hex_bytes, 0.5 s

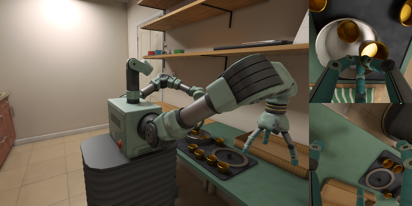R 422 311 537, 0 100 0, -51 0 86, 142, tips 0 -82 147, 71 41 147, -71 41 147. L 300 432 1052, 0 100 0, -48 0 -88, 0, tips 0 9 147, 7 -4 146, -6 -4 146. Base. Camera 546, 0 24 97, 100 -1 0

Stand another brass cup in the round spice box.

8008008008008008000008008008008008008008008008008017F7823800800800FFF800800800800800800800800800800800800
